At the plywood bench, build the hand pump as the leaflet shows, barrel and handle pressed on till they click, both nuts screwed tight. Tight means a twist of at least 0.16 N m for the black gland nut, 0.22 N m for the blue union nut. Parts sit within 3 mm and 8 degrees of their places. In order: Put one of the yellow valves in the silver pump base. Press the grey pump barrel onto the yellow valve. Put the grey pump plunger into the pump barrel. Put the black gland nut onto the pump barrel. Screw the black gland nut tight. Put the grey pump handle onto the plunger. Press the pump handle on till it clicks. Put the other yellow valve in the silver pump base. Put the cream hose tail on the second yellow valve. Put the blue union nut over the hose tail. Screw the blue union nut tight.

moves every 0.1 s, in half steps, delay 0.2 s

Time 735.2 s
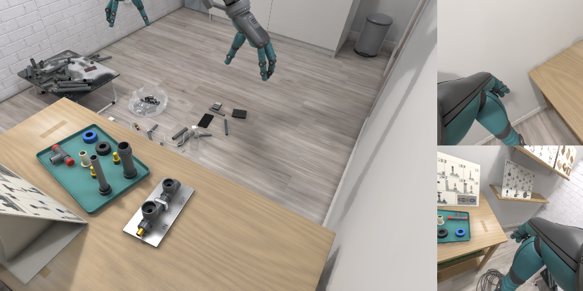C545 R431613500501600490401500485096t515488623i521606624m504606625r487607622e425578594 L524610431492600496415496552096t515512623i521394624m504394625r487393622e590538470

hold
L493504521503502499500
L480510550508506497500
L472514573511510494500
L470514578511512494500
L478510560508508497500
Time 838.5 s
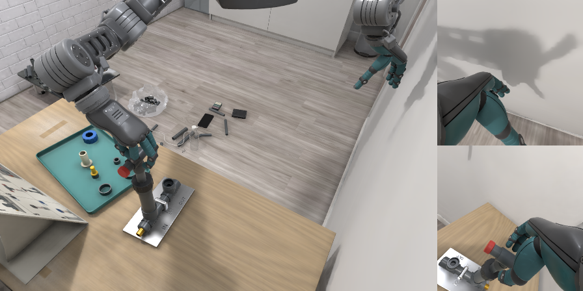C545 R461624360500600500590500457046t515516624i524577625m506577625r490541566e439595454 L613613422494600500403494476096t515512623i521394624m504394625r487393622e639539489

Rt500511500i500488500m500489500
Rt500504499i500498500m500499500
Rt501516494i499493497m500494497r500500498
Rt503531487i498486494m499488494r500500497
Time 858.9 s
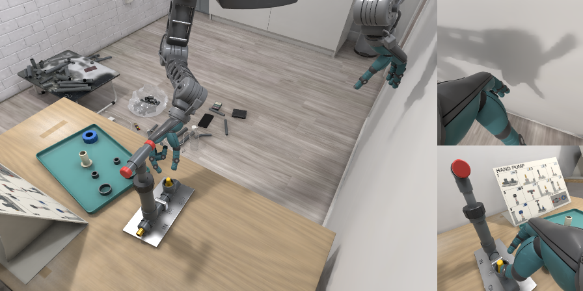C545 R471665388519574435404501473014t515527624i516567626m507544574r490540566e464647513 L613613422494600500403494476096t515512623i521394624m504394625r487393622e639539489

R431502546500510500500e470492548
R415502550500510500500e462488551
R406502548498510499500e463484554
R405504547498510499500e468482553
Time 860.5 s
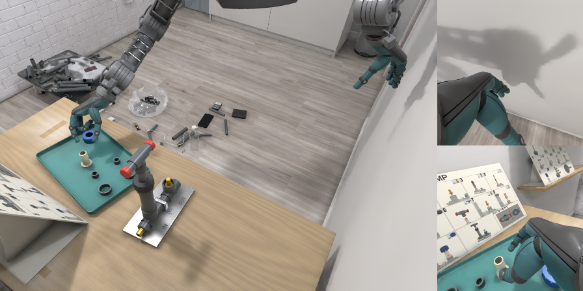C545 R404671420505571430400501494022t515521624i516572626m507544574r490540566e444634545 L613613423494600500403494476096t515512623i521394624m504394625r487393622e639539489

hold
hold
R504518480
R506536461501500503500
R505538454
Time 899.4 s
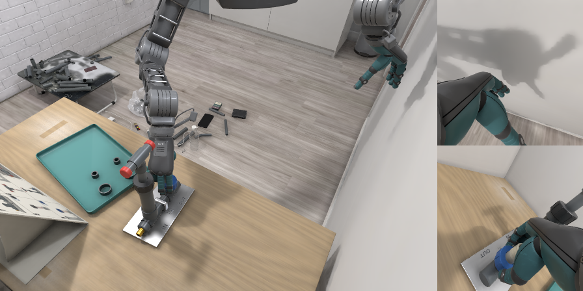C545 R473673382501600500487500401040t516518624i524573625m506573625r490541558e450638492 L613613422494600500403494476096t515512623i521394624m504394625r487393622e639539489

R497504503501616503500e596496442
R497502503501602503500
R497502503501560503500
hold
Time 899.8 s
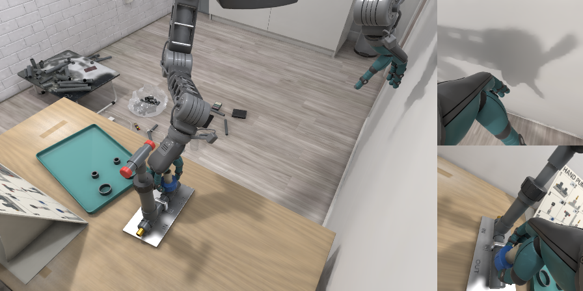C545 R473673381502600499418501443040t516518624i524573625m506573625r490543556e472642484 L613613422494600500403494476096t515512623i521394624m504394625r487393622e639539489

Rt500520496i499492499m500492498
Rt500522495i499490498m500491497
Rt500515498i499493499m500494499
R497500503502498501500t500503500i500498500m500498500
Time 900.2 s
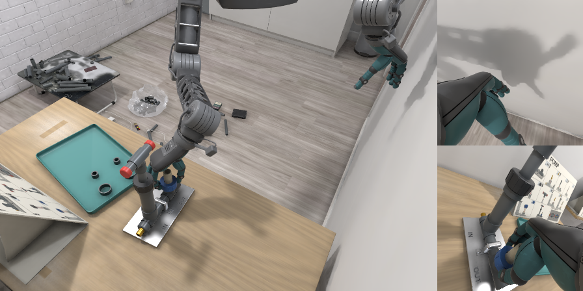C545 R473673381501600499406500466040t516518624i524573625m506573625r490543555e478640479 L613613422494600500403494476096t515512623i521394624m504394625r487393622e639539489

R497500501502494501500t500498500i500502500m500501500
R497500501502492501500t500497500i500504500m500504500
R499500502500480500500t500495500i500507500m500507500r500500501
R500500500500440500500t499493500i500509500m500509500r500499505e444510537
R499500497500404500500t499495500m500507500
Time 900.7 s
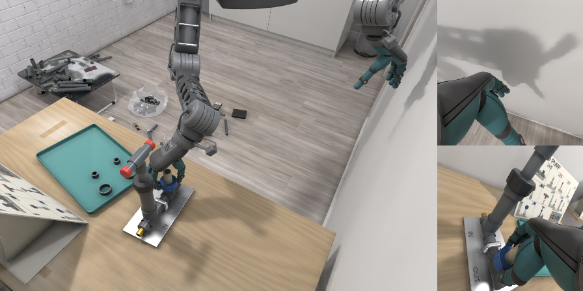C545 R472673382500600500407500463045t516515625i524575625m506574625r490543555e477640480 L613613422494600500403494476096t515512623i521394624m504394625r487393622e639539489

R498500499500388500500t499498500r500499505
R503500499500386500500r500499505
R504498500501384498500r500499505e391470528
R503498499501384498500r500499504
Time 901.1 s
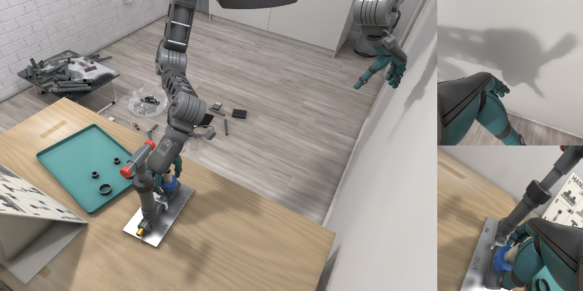C545 R472673382500600500442500418060t515509625i524583625m506583625r490542560e462642489 L613613423494600500403494476096t515512623i521394624m504394625r487393622e639539489

R500496500499388497500
R503498499499390497500
R503500499500392496500
R501498498502394496500e482458446
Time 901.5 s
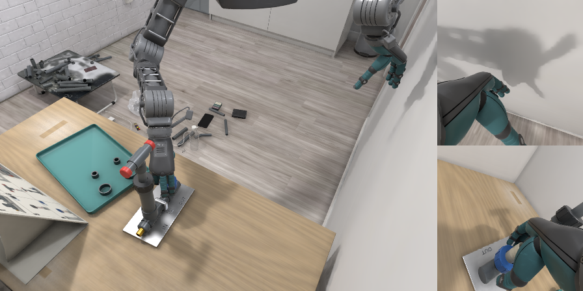C545 R473673382499600501521501402060t515509625i524584625m506584625r490540566e442633491 L613613423494600500403494476096t515512623i521394624m504394625r487393622e639539489

R500496500501394498500
R504498500501394498500t500503500i500496500m500497500
R503498499499424497500t500511500i500488500m500488500
R501496498499462497500t500511500i500488500
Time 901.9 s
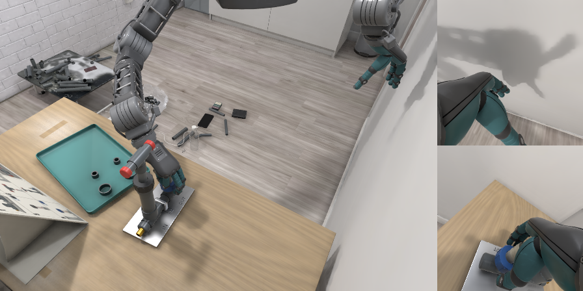C545 R473673382499600501583501445060t515509625i524584625m506584625r490540566e436624480 L613613422494600500403494476096t515512623i521394624m504394625r487393622e639539489

Rt500511500i500495500m500490500
R499500502503500499500t500498500m500499500
R500502500502504501500t501505499i499496499m500497499r500500499
R502502501500508500500t501514497i499491498m500494497r500500497
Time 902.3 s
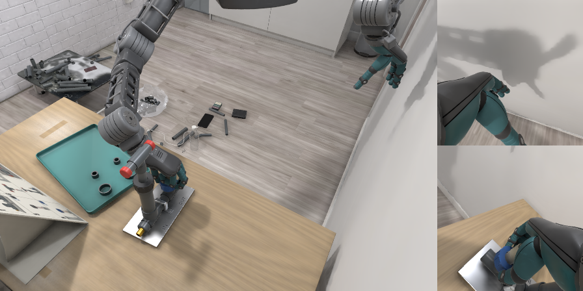C545 R473673382500600499597500478042t515517625i524574626m506574625r490540566e439620472 L613613422494600500403494476096t515512623i521394624m504394625r487393622e639539489

R499502502500540500500t502522495i499489498m500490497
R498504499500580500500r500500497
R500504500500600500500t503522495i499489498m500489497r500500497e495544576
R499504502500604500500e517554571
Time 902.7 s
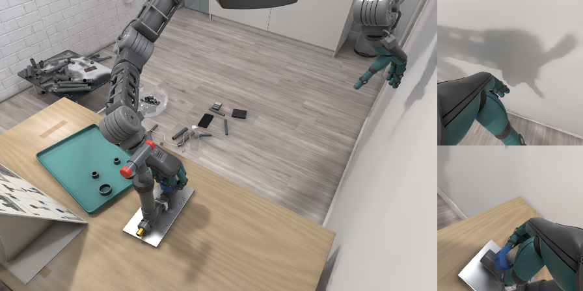C545 R473673382500600500594500465040t514518624i524572625m506573625r490540563e438622475 L613613422494600500403494476096t515512623i521394624m504394625r487393622e639539489

R499504502500606500500i498488498r500500497
R497504501499608502500r500501497e547550543
R497504501499610502500
R497504501499614502500
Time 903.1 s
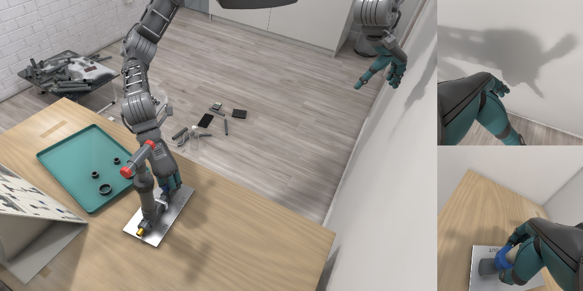C545 R473673382500600501546501411039t515518624i524572625m506573625r490540560e439631489 L613613422494600500403494476096t515512623i521394624m504394625r487393622e639539489

R497504501499616502500r500501498
R497504501501616503500
R497504503501614503500
R497504503501614503500e592494440
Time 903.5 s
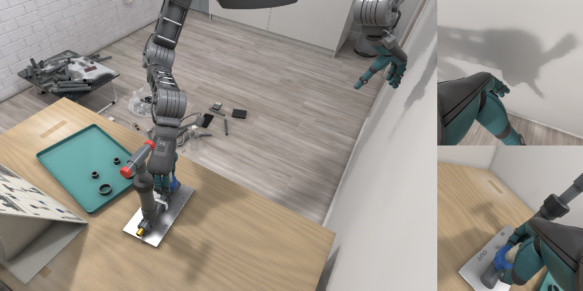C545 R473673382501600500468500405039t516518624i524572625m506572625r490542558e456641492 L613613422494600500403494476096t515512623i521394624m504394625r487393622e639539489

R498504504502616501500
R498502504502616501500e581466420
R500502504503594503500t500523495i499490498m500492498r500501499
R501502503503550503500
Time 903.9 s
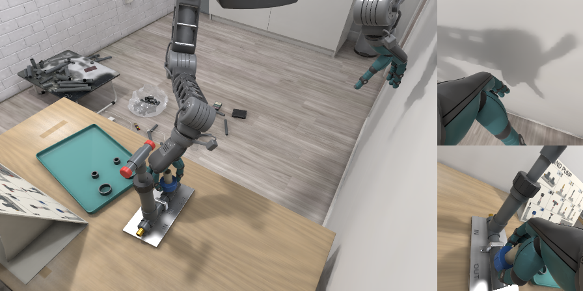C545 R472673381501600499408501460039t516517624i524571625m506571624r490542556e476641481 L613613422494600500403494476096t515512623i521394624m504394625r487393622e639539489

hold
R498502504
hold
Rt501513498i499494499m500495499
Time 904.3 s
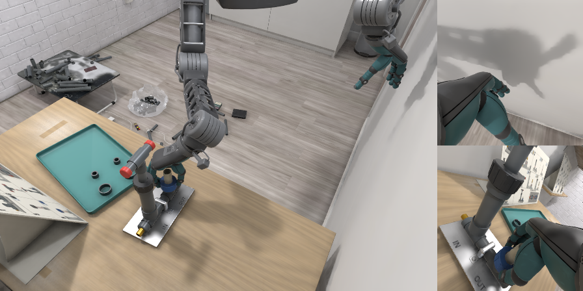C545 R472673382500600499400500502039t514517624i524571625m507572625r490543555e485636472 L613613422494600500403494476096t515512623i521394624m504394625r487393622e639539489

R499500502500496500500t500501500i500499500m500499500
R499498502500494500500t500498500i500502500m500502500
R499500502500492500500t500496500i500504500m500504500
R500500500503474499500t499492500i500512500m500511500r500499502
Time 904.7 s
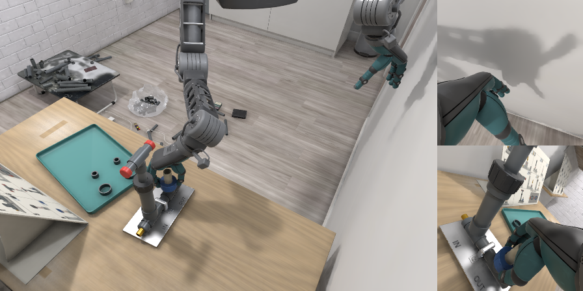C545 R472673382500600499400500500042t515516624i525572626m507572625r490543555e484636472 L613613422494600500403494476096t515512623i521394624m504394625r487393622e639539489

R499500497501432498500t500491500i499511500r500499505
R498500499500400500500t500497500r500499505
R499500502500388500500i499502500r500499505e407524572
R503500499500384500500r500499505
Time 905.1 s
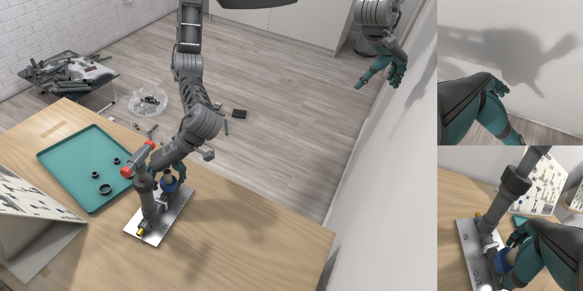C545 R472673381500600500405500468061t515507624i524583626m507582625r490542559e480639477 L613613422494600500403494476096t515512623i521394624m504394625r487393622e639539489

R502498496500384500500t500502500r500499505
R503498499499384497500
R503498499499386497500
R501498498499388497500
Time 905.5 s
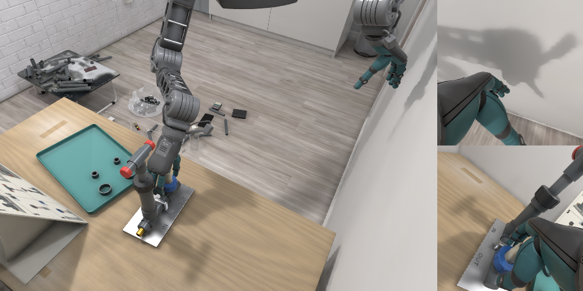C545 R472674382499600501460500408060t515509624i523584626m507583625r490541565e460641490 L613613422494600500403494476096t515512623i521394624m504394625r487393622e639539489

R501498498501390498500
R500498500501394498500
R503498499500396496500
R503498499500396496500
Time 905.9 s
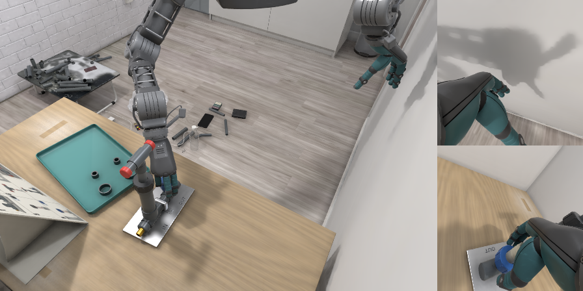C545 R473674382498600501538501408059t515510624i523584626m507583625r490541566e441632490 L613613422494600500403494476096t515512623i521394624m504394625r487393622e639539489

R501498498501394498500
R500498500501396498500t500505500i500496500m500495500
R500496500502428496500t500512500i500489500m500488500
R502496501501466498500t500512500i500489500m500488500
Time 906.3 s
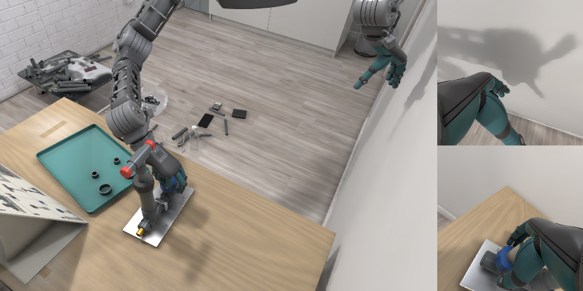C545 R473674382499600500591501459059t515510624i523584626m507583625r490541566e436623479 L613613422494600500403494476096t515512623i521394624m504394625r487393622e639539489

Rt500501500i500499500m500499500
R502500501500500500500t501505499i500501499m500500499r500500499
R501502498500504500500t501514498i500497499m499496498r500500497
R501500498500510500500t502521496i499492499m499492498
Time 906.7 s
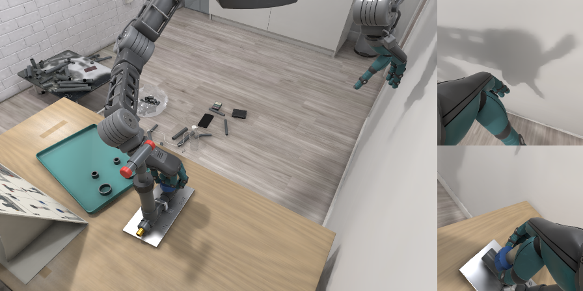C545 R473673382500600500598500482045t515516625i524576626m507575626r490541566e439619471 L613613422494600500403494476096t515512623i521394624m504394625r487393622e639539489

R503502499500540500500t501519496i499493499r500500497
R503502499500574500500t502522495i499490498m500488497r500500497
R501502498500594500500t501522495
R501504498498598499500r500500497
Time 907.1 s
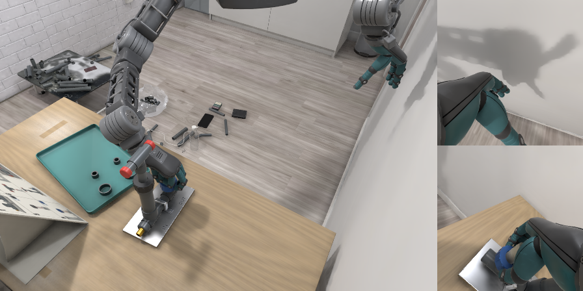C545 R473674382499600501593501463040t515519624i523574625m506574625r490541562e438621474 L613613422494600500403494476096t515512623i521394624m504394625r487393622e639539489

R501502498498600499500
R498502499498600499500r500501497e519540546
R498504499498600499500
R498504499497594501500
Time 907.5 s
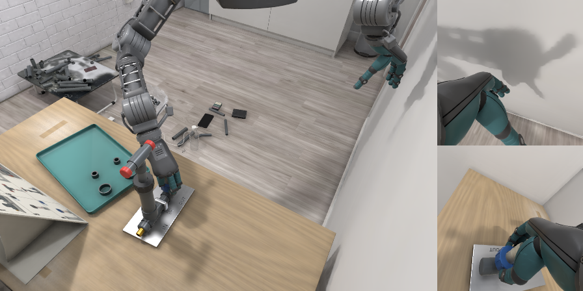C545 R473674382500600501547501412040t515519624i524574625m507574625r490541559e434625487 L613613423494600500403494476096t515512623i521394624m504394625r487393622e639539489

R496502498499564502500r500501498
R496502498499528502500
hold
hold
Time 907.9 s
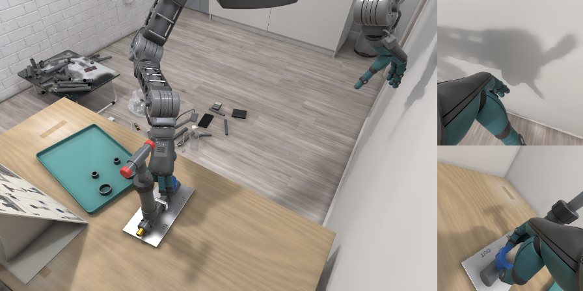C545 R473674382500600501495501400040t515519624i524573625m507574625r490542556e443634491 L613613423494600500403494476096t515512623i521394624m504394625r487393622e639539489

R496502498500512500500
R496502498500524500500
R496502498500530500500
R496502498499530502500
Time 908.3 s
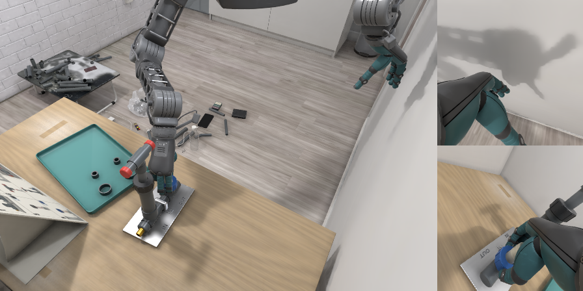C545 R473674382501600500489500401040t515519624i524573625m507574625r490543556e444635491 L613613423494600500403494476096t515512623i521394624m504394625r487393622e639539489

R496500498499530502500
R496500500499530502500
R496502500500530500500
R496502500500530500500
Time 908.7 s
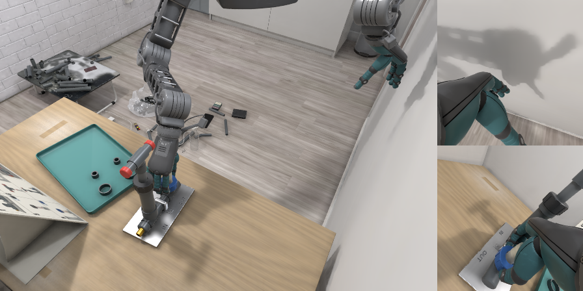C545 R473674382500600500468500405040t515519624i524573625m507574625r490543556e450637491 L613613423494600500403494476096t515512623i521394624m504394625r487393622e639539489

R496500500499530502500
R496500500499528502500
R496500500499522502500
R493500501500516500500
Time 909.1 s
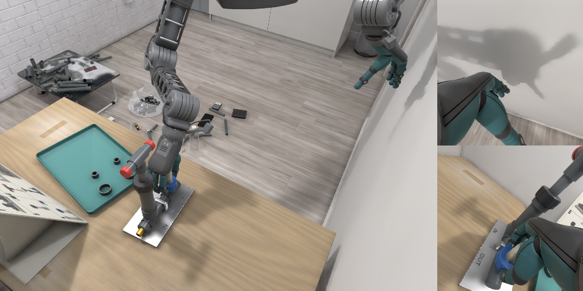C545 R473674382500600500450500414040t513519624i524573625m507574625r490543556e455639489 L613613422494600500403494476096t515512623i521394624m504394625r487393622e639539489

R493500501502512501500t506522495r500501500
R497500501500498500500
R500500500
Rt507522495
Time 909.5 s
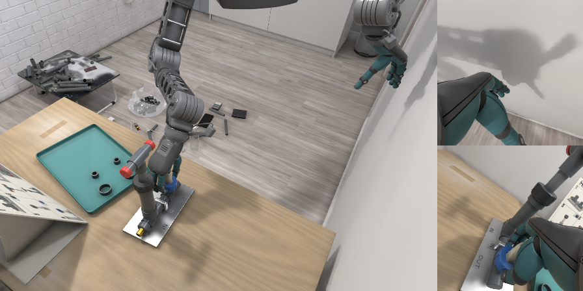C545 R473674382501600500442500419040t512519624i524573625m507574625r490543556e459640488 L613613422494600500403494476096t515512623i521394624m504394625r487393622e639539489

hold
hold
R500500500500510500500
R500500500500518500500
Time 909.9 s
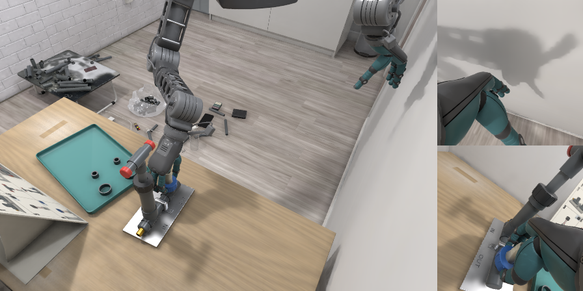C545 R473674382501600500444500417040t513519624i524573625m506574625r490543556e458640488 L613613422494600500403494476096t515512623i521394624m504394625r487393622e639539489

R500500500499514502500
Rt509522495
hold
R498500499
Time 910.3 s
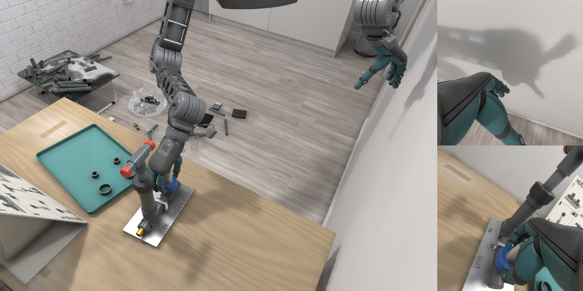C545 R473674382500600499438499421039t511520624i524573625m507575625r490543556e460640488 L613613422494600500403494476096t515512623i521394624m504394625r487393622e639539489

hold
Rt510522495i497491498
Rt505511498i499495499m500494498
Rt499500500i501500500m500499500
Rt500498500i500502500m500502500
Rt500497500i500504500m500504500
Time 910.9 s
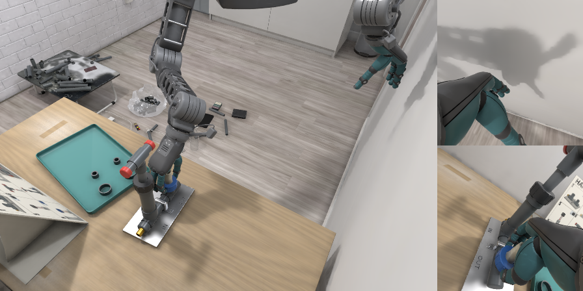C545 R473674382500600499438499421040t512519624i524573625m507575625r490543556e460640488 L613613422494600500403494476096t515512623i521394624m504394625r487393622e639539489

Rt502491500i499511500m500510500r500499502
Rt503491500i500509500r500499505
Rt503494500i499506500m500505500r500499505
Rt502499500r500499505
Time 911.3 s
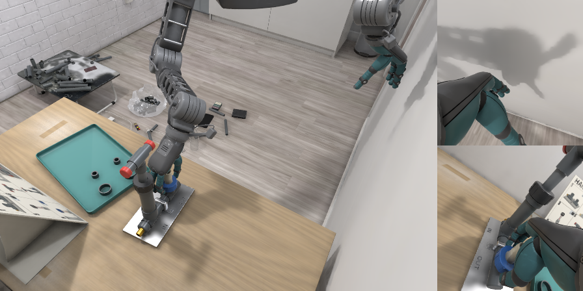C545 R473674382500600499438499422054t513512624i524581625m507582625r490543557e460640487 L613613422494600500403494476096t515512623i521394624m504394625r487393622e639539489

Rr500499505
Rr500499504
R500486500r500499503
R500462500
